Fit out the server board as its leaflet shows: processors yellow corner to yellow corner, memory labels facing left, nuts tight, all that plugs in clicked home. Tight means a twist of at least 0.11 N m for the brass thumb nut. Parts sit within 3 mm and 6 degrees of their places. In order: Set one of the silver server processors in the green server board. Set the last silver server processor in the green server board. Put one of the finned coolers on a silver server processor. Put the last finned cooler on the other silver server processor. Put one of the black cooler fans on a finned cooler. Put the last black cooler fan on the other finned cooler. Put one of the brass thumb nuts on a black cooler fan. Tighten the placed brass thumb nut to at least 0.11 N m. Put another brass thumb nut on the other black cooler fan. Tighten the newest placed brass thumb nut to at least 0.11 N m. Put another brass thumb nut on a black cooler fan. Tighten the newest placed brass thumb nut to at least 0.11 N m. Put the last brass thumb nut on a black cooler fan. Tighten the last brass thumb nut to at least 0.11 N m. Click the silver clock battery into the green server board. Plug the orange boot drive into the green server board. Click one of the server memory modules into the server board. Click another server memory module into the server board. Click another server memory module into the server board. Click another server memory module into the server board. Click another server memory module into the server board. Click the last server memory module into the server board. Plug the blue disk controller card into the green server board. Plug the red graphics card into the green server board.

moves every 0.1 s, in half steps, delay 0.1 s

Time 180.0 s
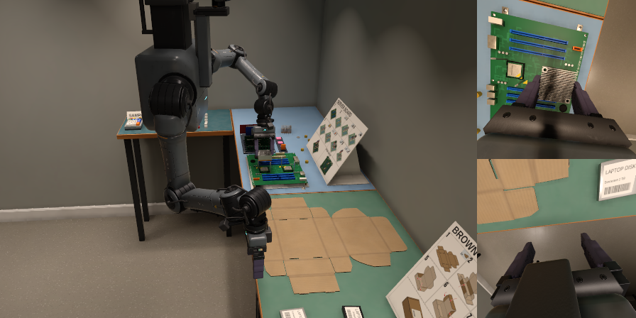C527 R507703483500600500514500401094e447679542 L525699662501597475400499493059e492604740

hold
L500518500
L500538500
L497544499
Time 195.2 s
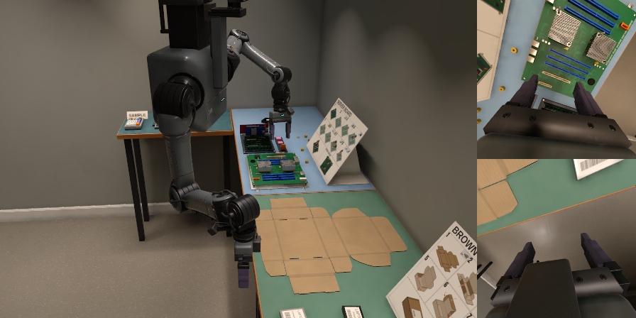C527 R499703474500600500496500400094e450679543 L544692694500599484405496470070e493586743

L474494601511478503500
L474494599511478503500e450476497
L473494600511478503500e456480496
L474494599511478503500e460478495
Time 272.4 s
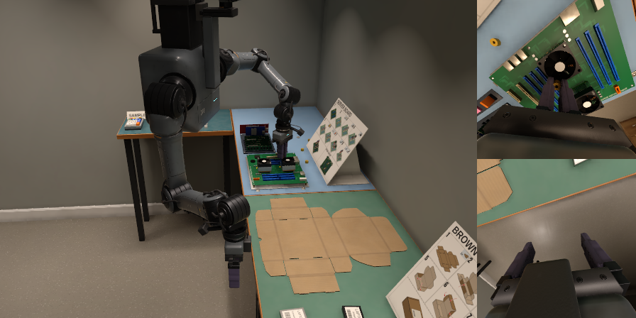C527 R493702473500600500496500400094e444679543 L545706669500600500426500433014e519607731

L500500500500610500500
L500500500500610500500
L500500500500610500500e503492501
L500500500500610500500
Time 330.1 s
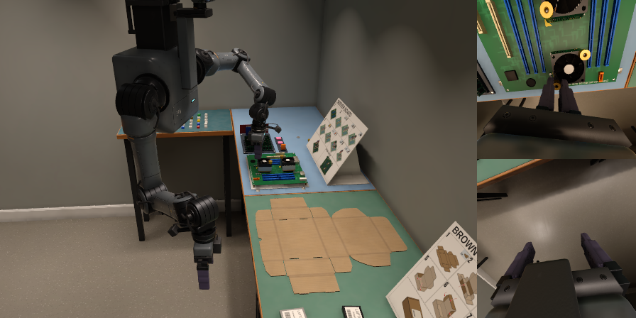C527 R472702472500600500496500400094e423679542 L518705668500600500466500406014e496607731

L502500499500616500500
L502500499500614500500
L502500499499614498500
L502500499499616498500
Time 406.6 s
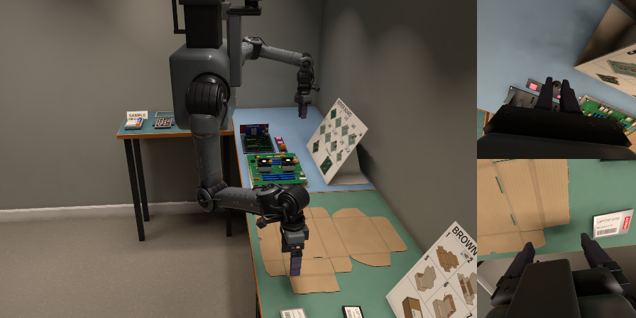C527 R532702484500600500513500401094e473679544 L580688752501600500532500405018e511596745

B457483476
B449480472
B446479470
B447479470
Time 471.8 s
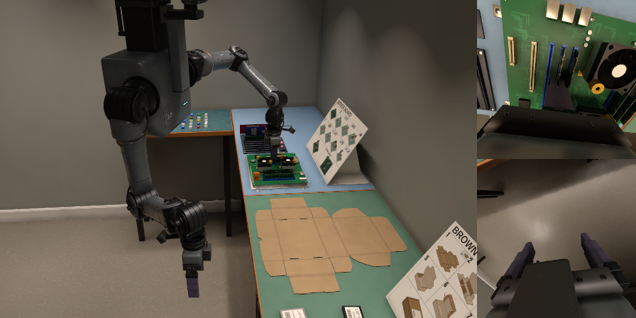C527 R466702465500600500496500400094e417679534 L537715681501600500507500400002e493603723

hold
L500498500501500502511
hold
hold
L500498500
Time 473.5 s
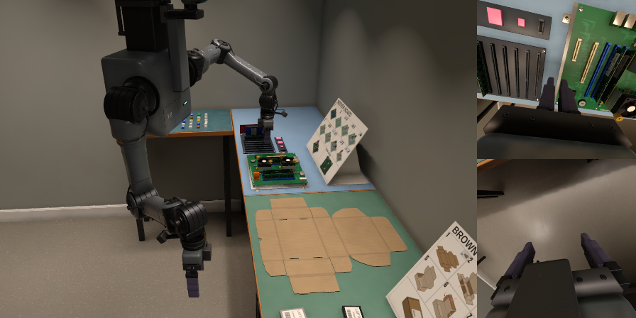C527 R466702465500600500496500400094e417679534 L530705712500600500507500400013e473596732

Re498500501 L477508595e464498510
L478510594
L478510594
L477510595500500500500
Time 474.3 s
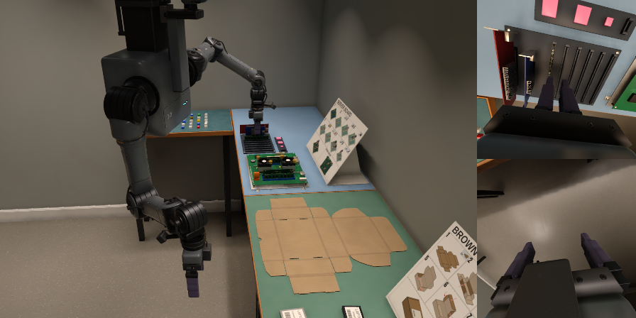C527 R466702465500600500496500400094e417679534 L520710753500600500507500400016e464594734

L497516511
L499506503
hold
hold
L500514500
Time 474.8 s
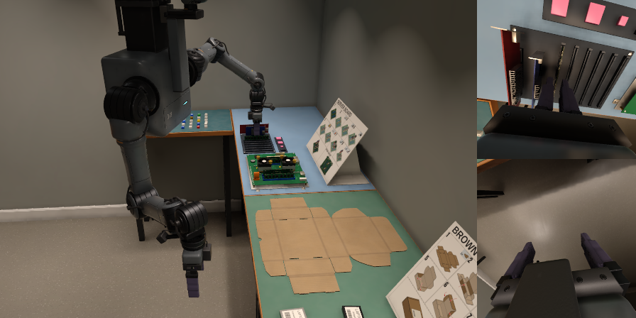C527 R466702465500600500496500400094e417679534 L520712755500600500507500400016e466595734

L500528500
L502530499
L502524499
L500514500
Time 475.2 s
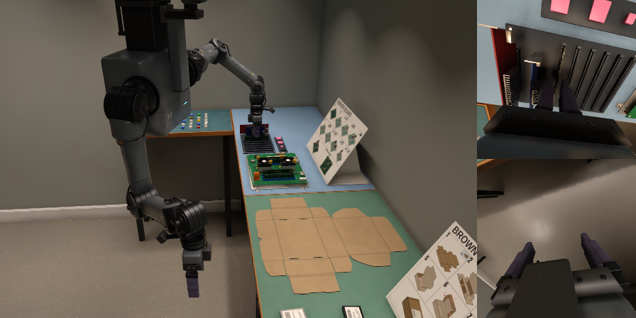C527 R466702465500600500496500400094e417679534 L520717755500600500507500400016e469596733

hold
hold
L500500500500500500484
hold
hold
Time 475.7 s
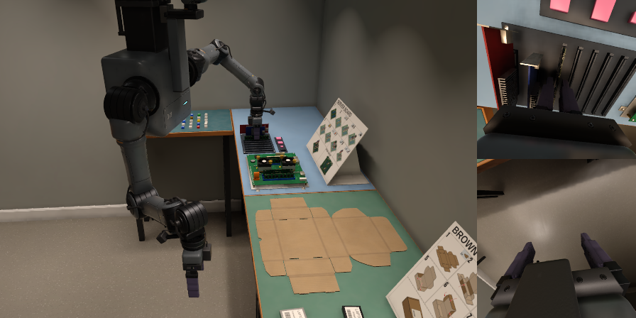C527 R466702465500600500496500400094e417679534 L520719755500600500507500400016e470597733

hold
hold
hold
L500490500
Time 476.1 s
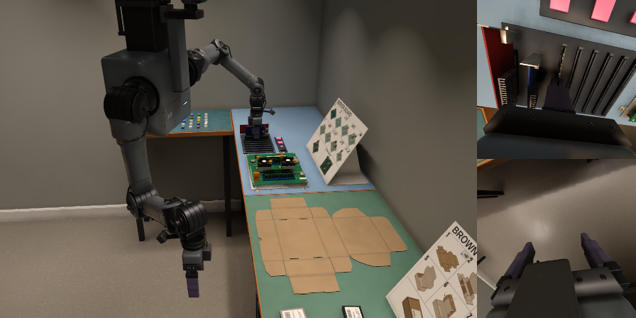C527 R466702465500600500496500400094e417679534 L520719755500600500507500400002e470597733

L500482500
L500474500
L501470495
L508478470
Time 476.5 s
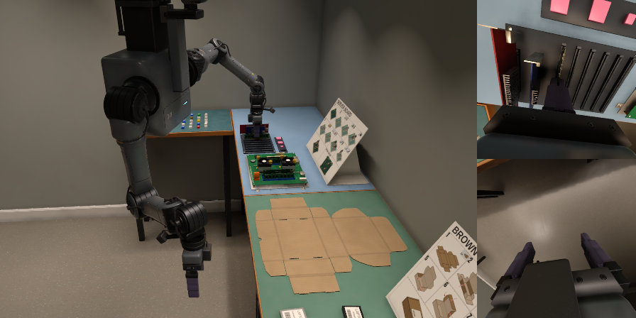C527 R466702465500600500496500400094e417679534 L520715755500600500507500400002e468596733

L515488443e491502501
L520492423e497504502
L522492411e504504500
L523492408e511504498
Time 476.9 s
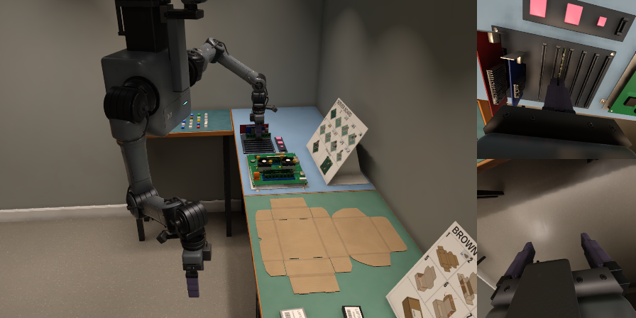C527 R466702465500600500496500400094e417679534 L523712744500600500507500400002e465595734

L523492408
L521492409
L523492408
L523492408
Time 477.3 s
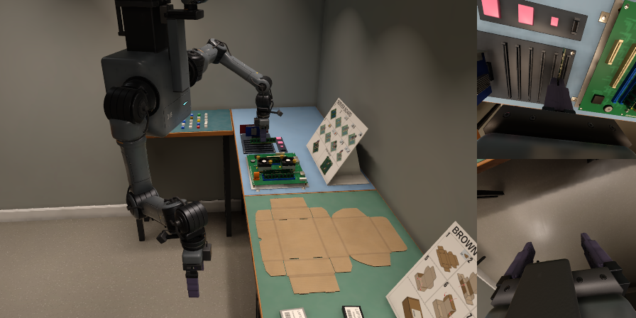C527 R466702465500600500496500400094e417679534 L527710724500600500507500400002e469596733

L523490408
L523490408
L524492410
L521498413
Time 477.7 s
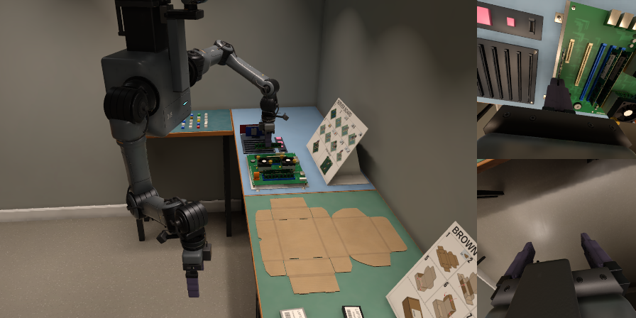C527 R466702465500600500496500400094e417679534 L533708703500600500507500400002e477598730

L519506422
L512518449
L506524478
L500520496
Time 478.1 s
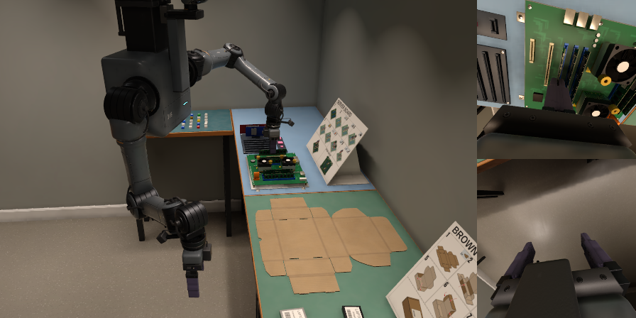C527 R466702465500600499496499400094e417679534 L537709687500600500506500400002e488600726

L500512500
Le506492499
hold
L502498499
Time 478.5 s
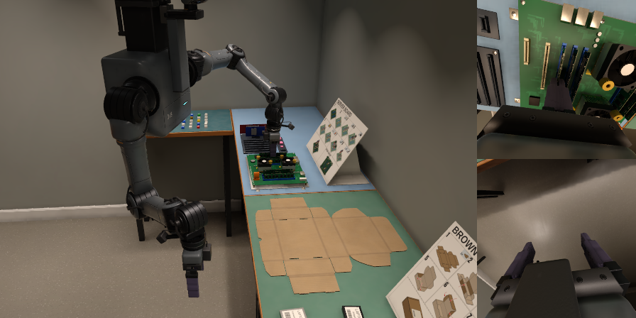C527 R466702465500600500496500400094e417679534 L537712686500600500507500400002e490601725

hold
hold
hold
L502502499
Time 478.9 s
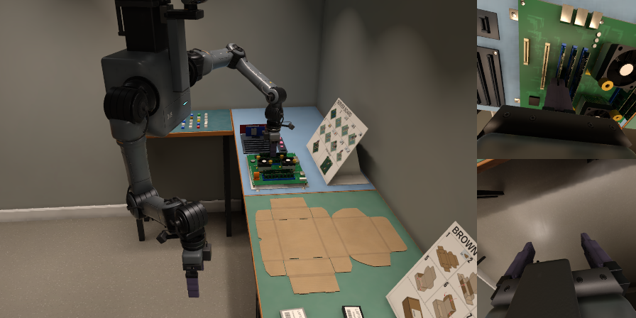C527 R466702465500600500496500400094e417679534 L537712686500600500507500400002e490600725

L500506500
L496514500
L494522501
L489524502
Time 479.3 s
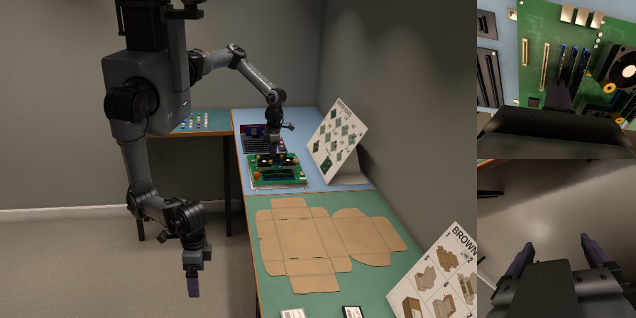C527 R466702465500600500496500400094e417679534 L537714686500600500507500400002e490601724

L487530501
L489530490
L490528483
L484528505
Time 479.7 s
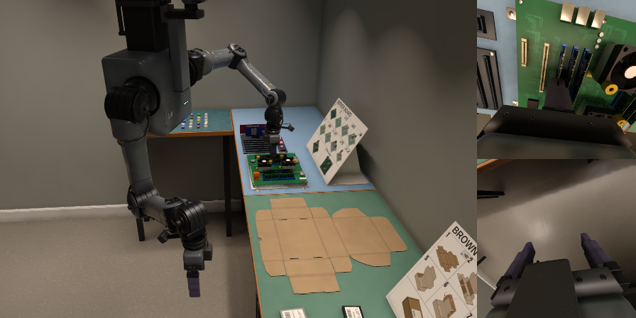C527 R466702466500600500496500400094e417679534 L537715686501600501507501400002e491601724

L478528527
L481528518
L486524504
L494512497
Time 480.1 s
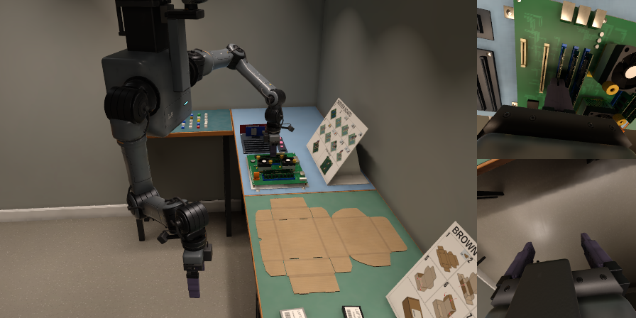C527 R466702465500600500496500400094e417679534 L537715686501600498506498400002e489601725

L499500498
L500498500
L500498500
hold
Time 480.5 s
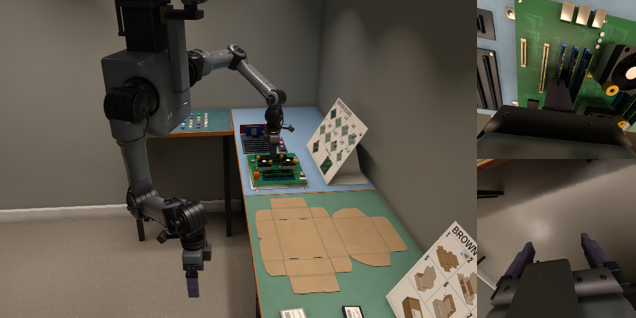C527 R466702465500600500496500400094e417679534 L537715686500600500507500400002e491601724

hold
L500498500500500500511
hold
hold
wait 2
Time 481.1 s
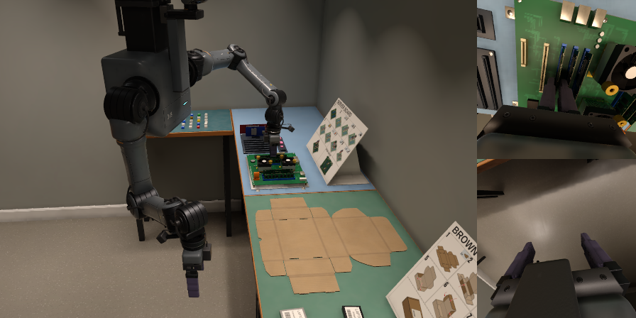C527 R466702465500600500496500400094e417679534 L537715686500600500506500400013e491601724

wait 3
L499466503
L498436508
L491440540
L483458570500500500504
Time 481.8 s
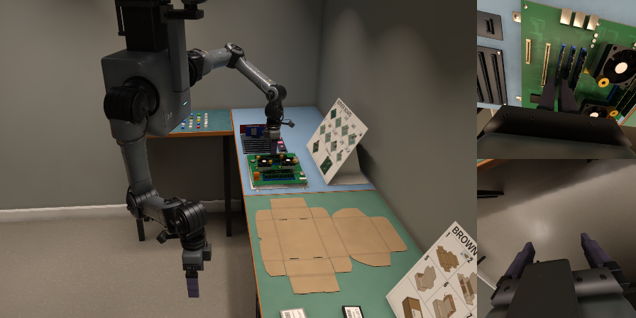C527 R466702465500600500496500400094e417679534 L537708687501600500507500400013e487599726

L476478590
L478492597500500500506
L477498599
L477498599
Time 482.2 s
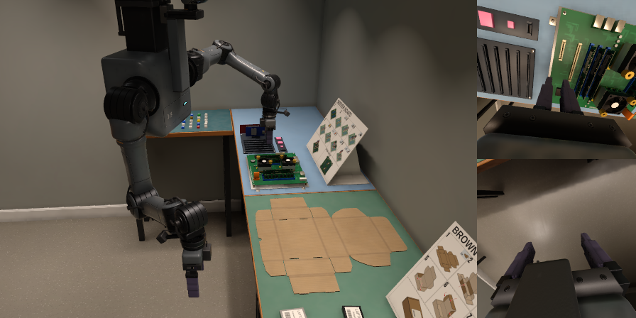C527 R466702465500600500496500400094e417679534 L532702705501600500507500400019e473597732

L477498599
L477498599501500502504
L477498599e472500507
L478498597
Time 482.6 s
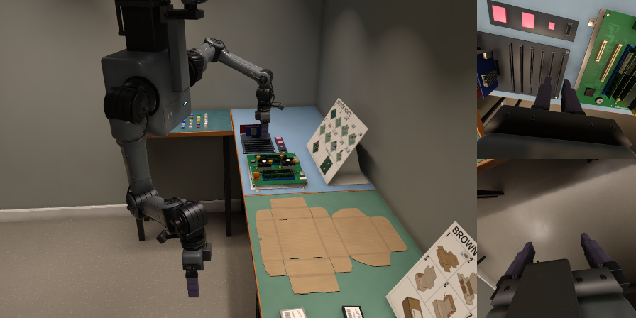C527 R466702465500600500496500400094e417679534 L527701727500600500507500400023e464595734

L478498597
L477498599500500500504
L478496597
L480498588
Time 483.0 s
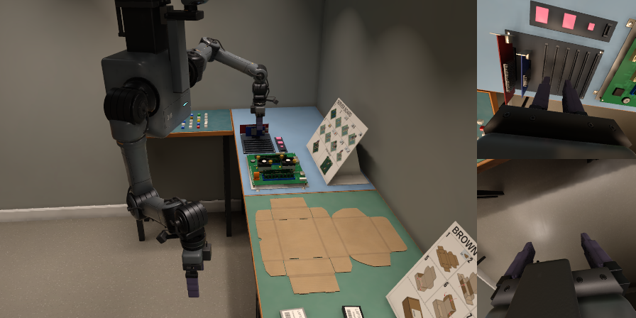C527 R466702465500600500496500400094e417680534 L522701749500600500507500400027e460594735

L485510565
L492520537
L497516515
hold
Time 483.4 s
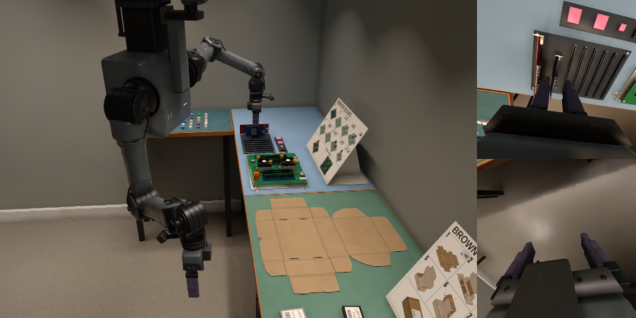C527 R466702465500600500496500400094e417680534 L519702764500600500507500400027e463594734

hold
hold
L502518499
L502536499
L500540500
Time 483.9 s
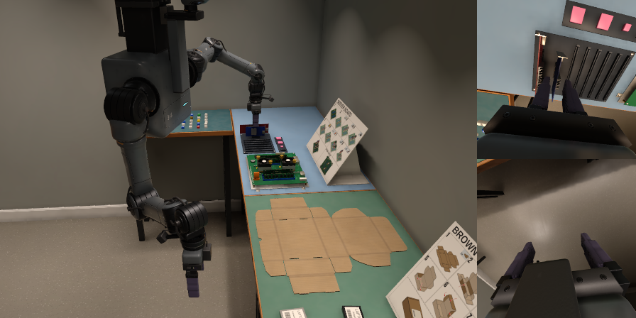C527 R466702465500600500496500400094e417680534 L519705764500600500507500400027e464595734

L498532501
L500518500
hold
hold
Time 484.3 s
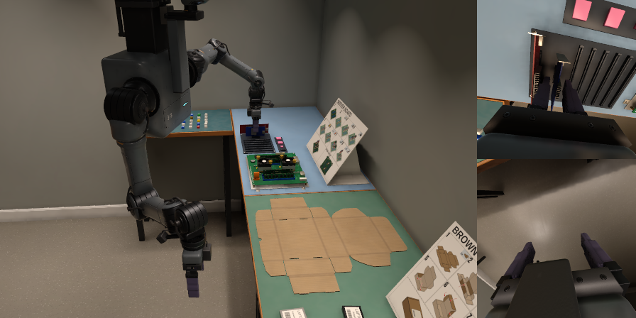C527 R466702465500600500496500400094e417680534 L519712764500600500507500400027e468596733

L500500500500500500473
hold
hold
hold
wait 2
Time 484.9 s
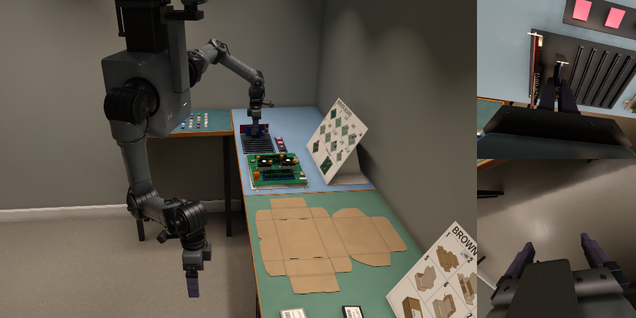C527 R466702465500600500496500400094e417680534 L519712764500600500507500400009e468596733

hold
hold
L500490500
L500478500
L500470500
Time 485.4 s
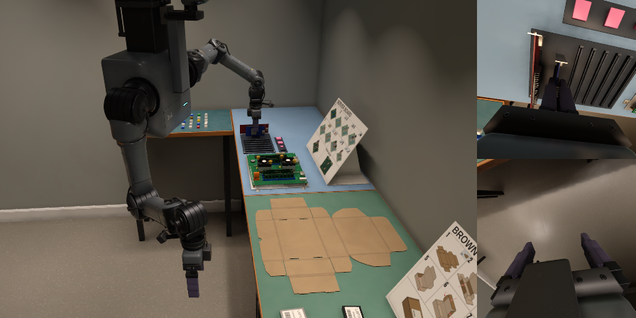C527 R466702465500600500496500400094e417680534 L519711764500600500507500400009e467596733

L501470495
L514478469e487504501
L527490440
L539496417
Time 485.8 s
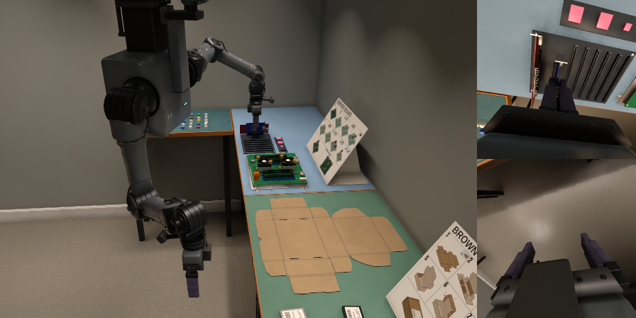C527 R466702465500600500496500400094e417679534 L520705762500600500507500400009e463595734

L540496410
L541492408
L540494407
L542494406
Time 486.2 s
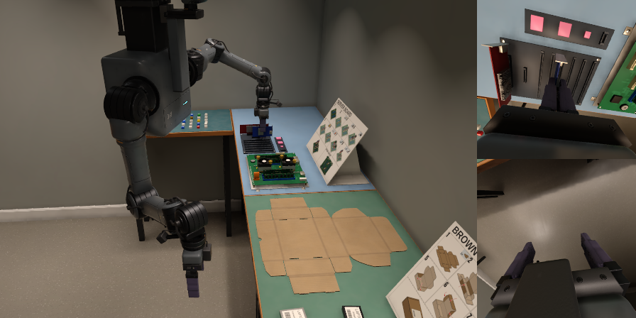C527 R466702465500600500496500400094e417679534 L528704742500600500507500400009e466596734

L542494406
L542494406
L540494407
L541494408
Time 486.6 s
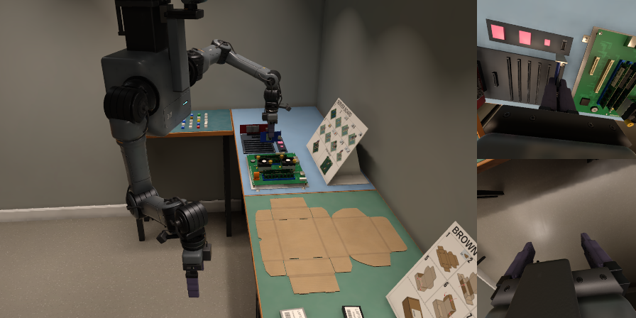C527 R466702465500600500496500400094e417679534 L539702719500600500507500400009e478597730

L538496415
L526504441
L514514469
L506514487
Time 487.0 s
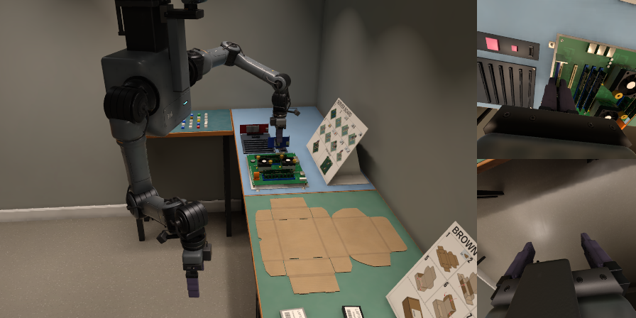C527 R466702465500600499496499400094e417679534 L546703703500600500507500400009e486599726

L503506494
L502502496
hold
hold
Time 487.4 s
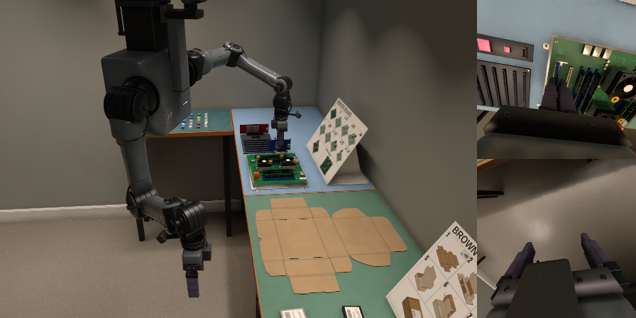C527 R466702465500600500496500400094e417679534 L547704702500600500507500400009e487599726

hold
L499502503
L499506503
L498512501
L496516500
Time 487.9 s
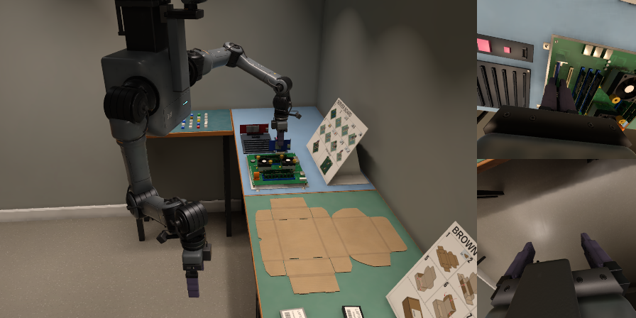C527 R466702465500600500496500400094e417679534 L547705702500600500507500400009e487599726

L493518500
L489522502
L486526504
L483528503
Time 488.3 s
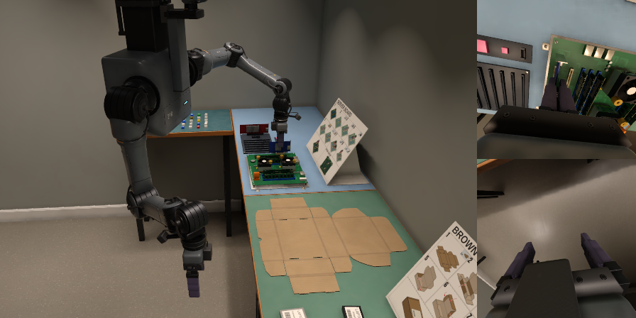C527 R466702465500600500496500400094e417679534 L547707702501600499507499400009e488599726

L483524503
L486522504
L492512502
L498500501
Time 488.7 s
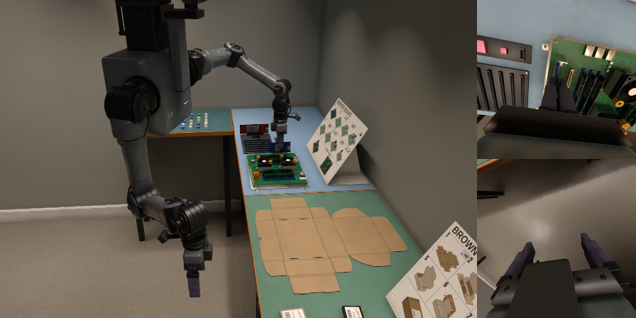C527 R466702465500600500496500400094e417679534 L547707702501600499507499400009e487600726

L500498500
hold
hold
L500498500499500503510
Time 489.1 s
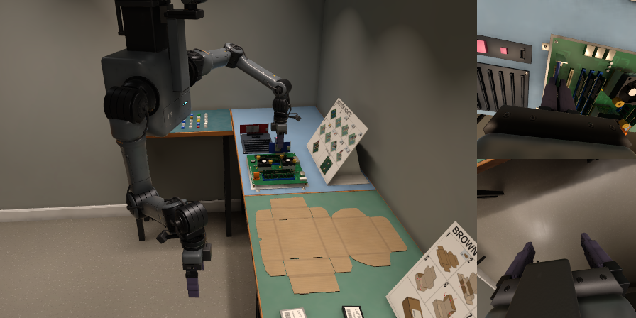C527 R466702465500600500496500400094e417679534 L547707702501600500507500400009e488600726

hold
hold
hold
hold
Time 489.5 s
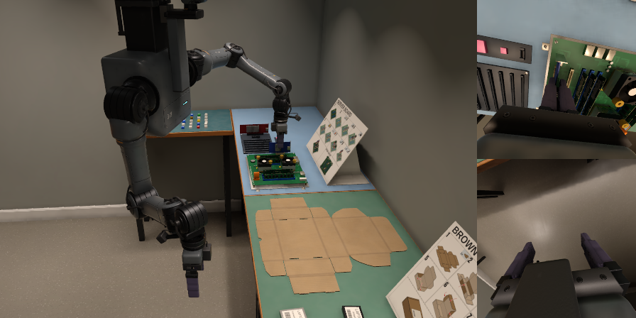C527 R466702465500600500496500400094e417679534 L547707702500600499507499400019e488600726

hold
hold
hold
L499466503
L496436509
